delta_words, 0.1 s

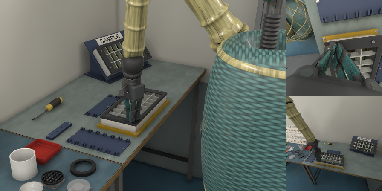R -28 720 1358, 2 100 1, -65 1 76, 8. Base. Camera 790, 1 42 91, 100 -2 0

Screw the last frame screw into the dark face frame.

R right 4 near 4 cw 19 tipright 1 close 8
